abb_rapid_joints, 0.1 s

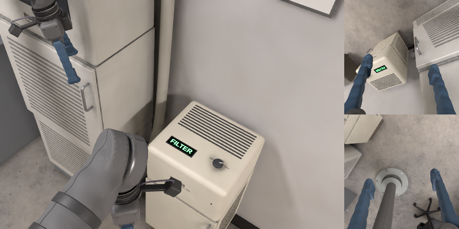R joints 91 33 -82 87 132 -121 87, 582 -168 1021, 0 0 -100, 15 -99 0, 124. L joints -16 132 16 128 129 -62 73, 436 314 1070, 22 -3 -97, -14 99 -6, 124. Camera 609 -486 1710, 11 67 -73, 99 -10 6
T_ROB_R: MoveAbsJ [90.7,33.3,-82.4,87.2,131.7,-121.1,86.9], vmax, fine, tool0;
T_ROB_R: g_MoveTo 124.0;
T_ROB_L: MoveAbsJ [-16.4,131.6,16.4,128.1,128.5,-62.3,73.2], vmax, fine, tool0;
T_ROB_L: g_MoveTo 124.0;

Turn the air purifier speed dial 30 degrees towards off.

T_ROB_R: MoveAbsJ [90.7,33.2,-82.5,87.2,131.8,-121.2,86.9], vmax, fine, tool0;
T_ROB_L: MoveAbsJ [-6.6,125.7,9.1,130.3,113.1,-52.3,71.4], vmax, fine, tool0;
